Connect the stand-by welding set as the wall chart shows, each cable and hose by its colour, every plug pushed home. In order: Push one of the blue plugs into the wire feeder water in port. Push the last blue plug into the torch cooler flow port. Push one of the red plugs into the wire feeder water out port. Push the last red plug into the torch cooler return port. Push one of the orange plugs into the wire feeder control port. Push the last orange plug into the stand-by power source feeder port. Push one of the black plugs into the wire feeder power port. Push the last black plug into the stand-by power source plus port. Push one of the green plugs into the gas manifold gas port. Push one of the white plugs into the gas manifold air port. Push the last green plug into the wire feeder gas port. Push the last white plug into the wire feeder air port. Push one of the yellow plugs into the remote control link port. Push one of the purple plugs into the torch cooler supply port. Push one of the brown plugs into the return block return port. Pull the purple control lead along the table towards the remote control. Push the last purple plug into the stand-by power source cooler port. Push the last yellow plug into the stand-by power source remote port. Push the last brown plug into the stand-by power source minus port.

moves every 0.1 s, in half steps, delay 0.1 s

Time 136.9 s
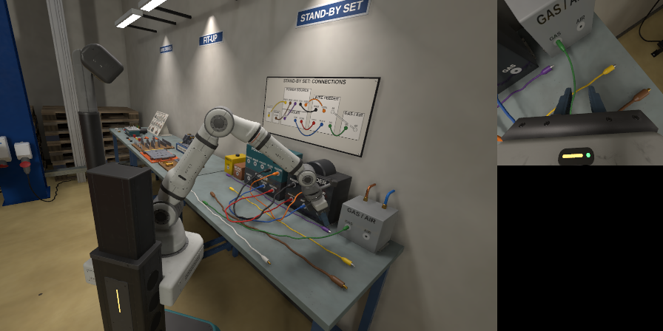C518 R582625449549587504507501400031e472528444

R431500467500536500500
R431502467502536501500
R433506468502538501500
R433512468499538502500
R433514468499536502500
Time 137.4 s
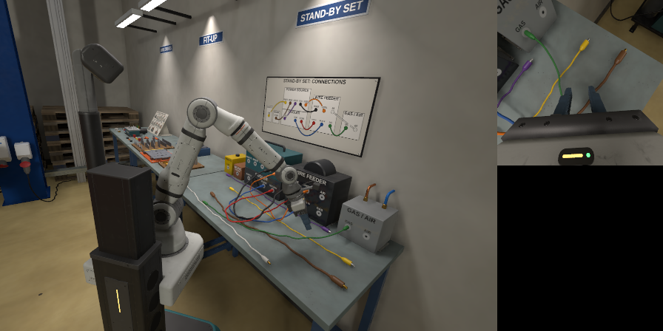C518 R563627440547587488473501404031e459522444

R433514468500536500500
R431516467500538500500
R431520467500538500500
R431524467500536500500
R429530463502536501500
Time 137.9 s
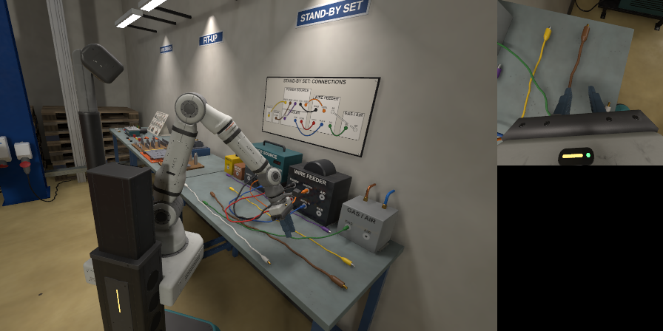C518 R542633430540588472440502420031e450519444

R430534461502536501500
R436540463500534500500
R447542468500530500500
R463538476500522500500
R478530483500514500500
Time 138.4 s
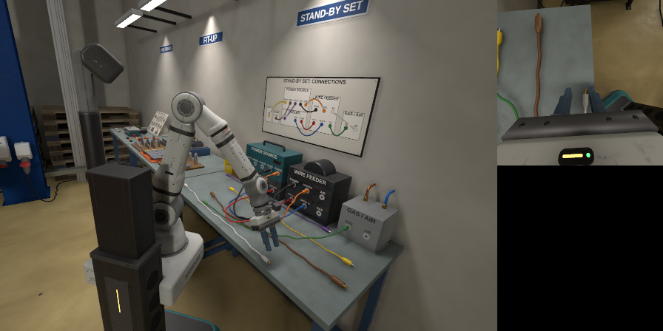C518 R529642422531588464422502437031e450519443

R489518491499508502500
hold
hold
hold
R496508509502502501500
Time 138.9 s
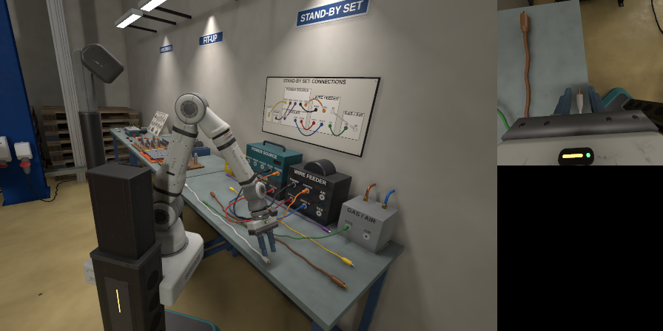C518 R527644421530588462420501440031e452520443

R492518519
R490526522501504503500
R491528521501504503500
R495532516501502503500
R496534509
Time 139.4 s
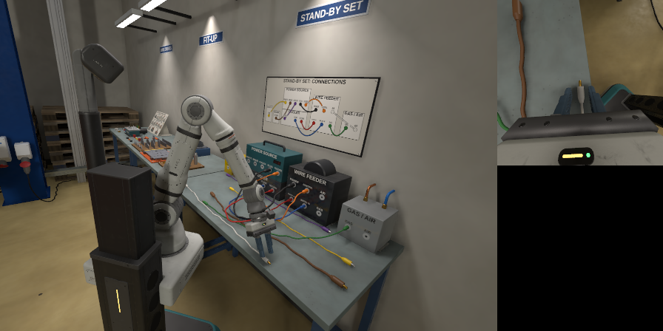C518 R525651426527589462418500443031e458522445

R498528503
R497518501
R497508501
hold
hold
